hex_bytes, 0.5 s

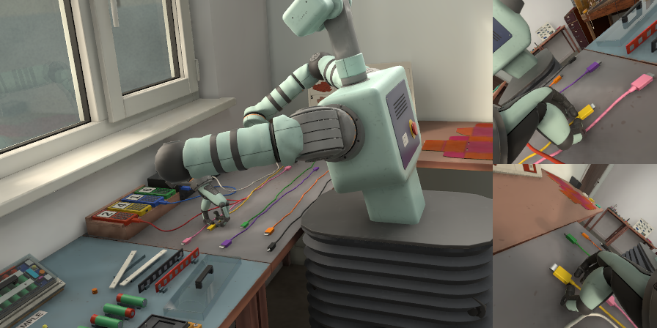R 100 577 1795, 5 98 17, 93 1 -36, 9, tips 15 24 90, 15 55 91, 6 36 62. L -128 577 1295, -8 99 -15, -90 -1 44, 0, tips 15 -29 89, 16 -47 90, 5 -36 62. Base. Camera 573, -2 30 95, 100 8 0

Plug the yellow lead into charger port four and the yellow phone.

7F87FD805800800800FFF8128CB79E82574079A8007FF7D8800800800800800800FFF8017DD7F88088207FD800800800800800800
